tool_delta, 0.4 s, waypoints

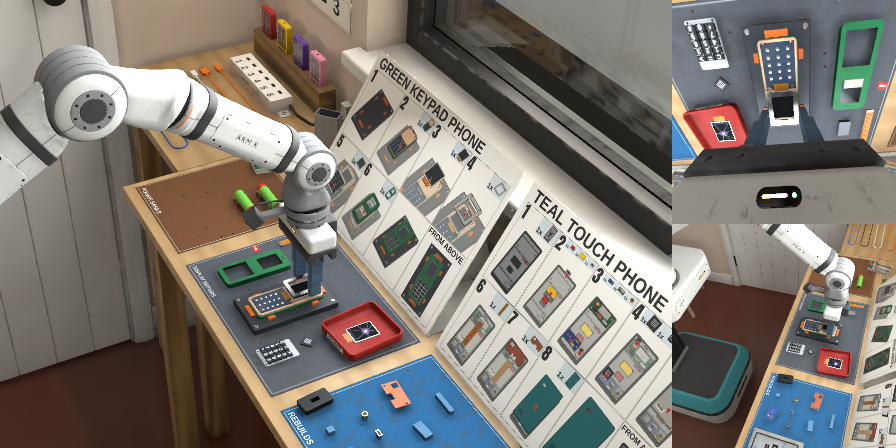R -36 1090 1295, -1 100 0, -46 0 89, 41. Camera 1133, 1 60 80, 100 -1 0

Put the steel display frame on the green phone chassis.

R500500510500500500494
